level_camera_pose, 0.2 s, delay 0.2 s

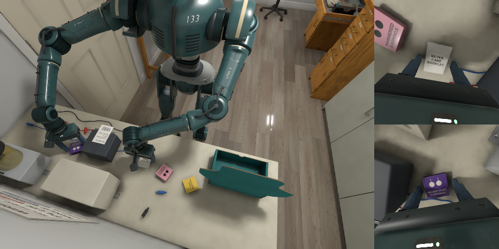R -517 742 329, 7 98 -18, -94 1 -34, 73. L -190 745 273, 0 100 0, -97 0 23, 71. Base. Camera 764, 0 86 52, 100 0 0
R371685332507598482406501466073 L453686318500600500403500523071 B500500500

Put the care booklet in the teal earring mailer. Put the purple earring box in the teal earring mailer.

R371687332507598482406501466048 L453688318500600500403500522046
